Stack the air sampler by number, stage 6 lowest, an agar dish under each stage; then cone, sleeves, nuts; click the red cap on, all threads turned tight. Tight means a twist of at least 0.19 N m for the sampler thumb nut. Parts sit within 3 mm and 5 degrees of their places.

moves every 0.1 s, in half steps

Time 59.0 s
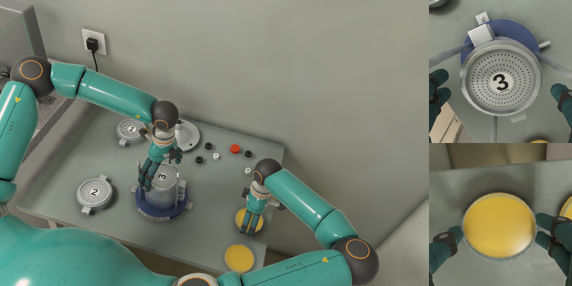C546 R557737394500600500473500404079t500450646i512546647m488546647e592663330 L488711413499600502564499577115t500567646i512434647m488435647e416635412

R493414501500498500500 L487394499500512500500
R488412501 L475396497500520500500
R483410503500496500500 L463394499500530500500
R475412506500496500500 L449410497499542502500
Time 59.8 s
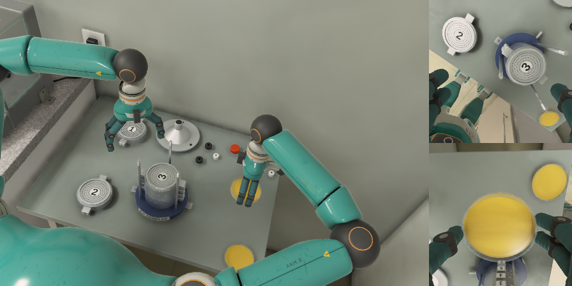C546 R546701397500600501480501402079t500450646i512546647m488546647e588652335 L469678412500600502595499531115t500567646i512434647m488435647e394625407

R433440518500486500500e468472551 L429510497499562502500
R427452520498486499500 L428524498499560502500
R420460521500486500500 L426536498499560502500
R415470523500484500500 L429556497499560502500
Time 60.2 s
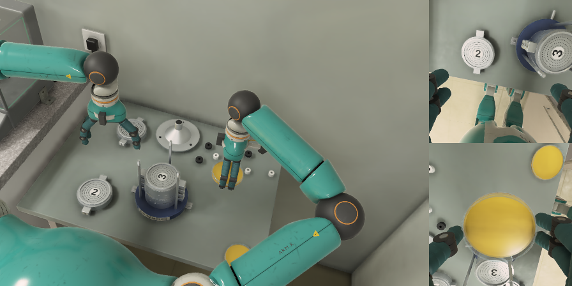C546 R530690401500600501490501400079t500450646i512546647m488546647e580647347 L453683411500600502599500486115t500567646i512434647m488435647e379631407

R413482522500482500500 L435576497499556502500
R411490523500482500500e447486559 L444592497497548501500e443544496
R411496523500482500500e444486556 L457600498498538499500e456540496
R411502523499482502500e440490554 L468606499500528500500
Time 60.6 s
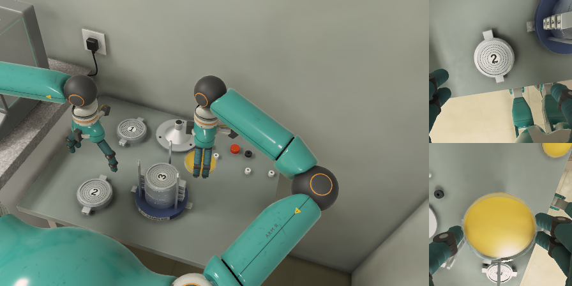C546 R511687406500600500503500400079t500450646i512546647m488546647e568644360 L441701410500600501588500452115t500567646i512434647m488435647e366641406

R411510523499482502500 L477610498500518500500
R417510524502484501500 L485606500500512500500
R427512520502486501500 L491600500500508500500
R442510516500490500500 L496582500
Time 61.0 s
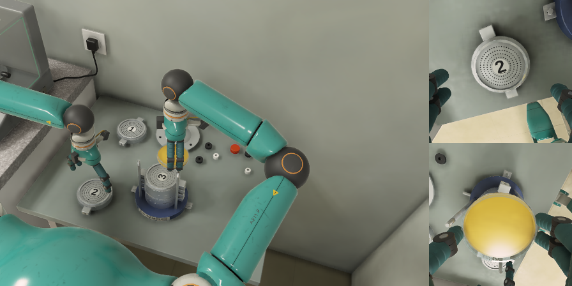C546 R494689410500600500515500401079t500450646i512546647m488546647e555644370 L437724410500600501582501443115t500567646i512434647m488435647e364650408

R463508510500492500500 L500556500
R480504504 L500532500
R493500501
hold
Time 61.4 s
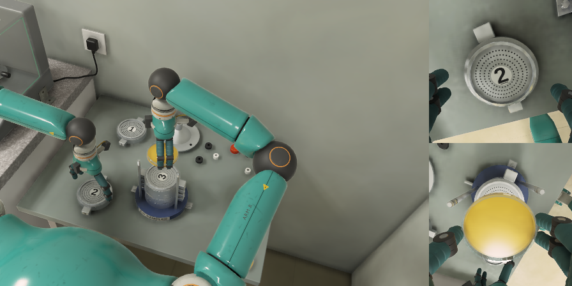C546 R488690412500600500519500402079t500450646i512546647m488546647e551645373 L437732410500600501582501442115t500567646i512434647m488435647e365655410

R500500500
hold
R500506500 L502502501
R500514500 L502506501500502500500
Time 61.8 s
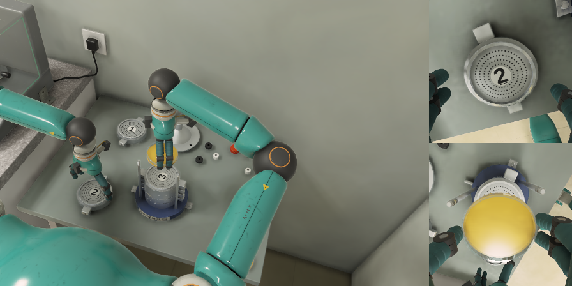C546 R488691412500600500519500402079t500450646i512546647m488546647e551645373 L437733410500600501582501442115t500567646i512434647m488435647e365655410

R502532501e507508499 L500516500
R502554501 L500524500e505506504
R500570500502500501500 L500530500e508508506
R499578502 L501528503e508508506
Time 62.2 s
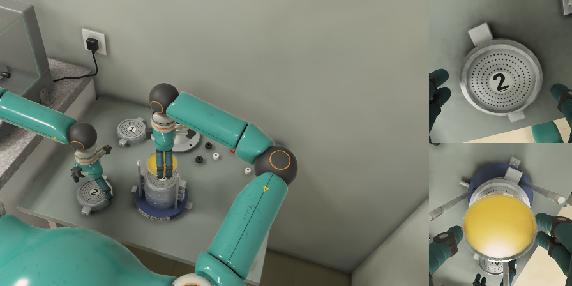C546 R488703412499600501519501402079t500450646i512546647m488546647e553649374 L437738410500600501581501442115t500567646i512434647m488435647e366656411

R500574500 L500526500
R500556500 L500522500
R500538500 L500522500
R500526500 L500516500
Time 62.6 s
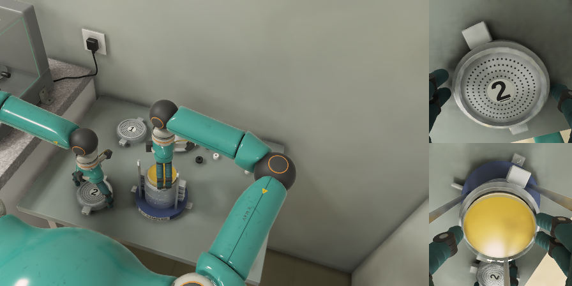C546 R488714412499600501519501402079t500450646i512546647m488546647e554656375 L437743410500600501581501442115t500567646i512434647m488435647e367659412

R500514500 L500510500
R500506500
hold
hold
Rt500508500i500494500m500495500 Lt500495500i500503500m500503500
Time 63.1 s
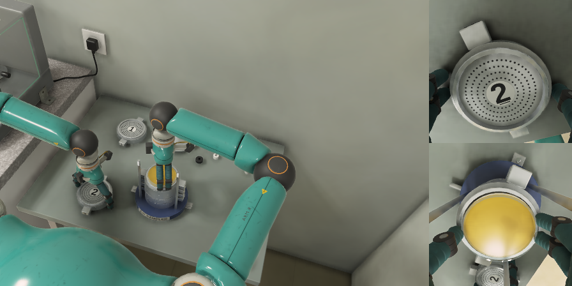C546 R488715412499600501519501402079t500450646i512546647m488546647e554657375 L437744410500600501581501442115t500567646i512435647m488435647e367659412

Rt500503500i500498500m500498500 Lt500488500i500511500m500511500
Rt500499500i500501500m500501500 Li500511500m500511500
Rt500498500i500502500m500502500 Lt500492500i500511500m500511500
Rt500497500i500503500m500503500 Lt500499501i500502500m500502500
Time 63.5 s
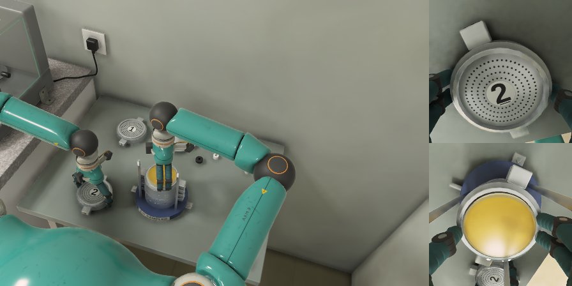C546 R488715412499600501519501402083t500448646i512548647m488548647e554657375 L437744410500600501581501442099t500560645i512443647m488444647e367659412

Rt500496500i500504500m500504500 Lt500484502i500511501m500511501
Rt500492500i500509500m500509500 Lt500469500i500521501m500521501
R500500500i500509500m500508500 Lt500465499i500525501m500525501
Rt500498500i500506500m500505500 Lt500465497i500530499m500530499
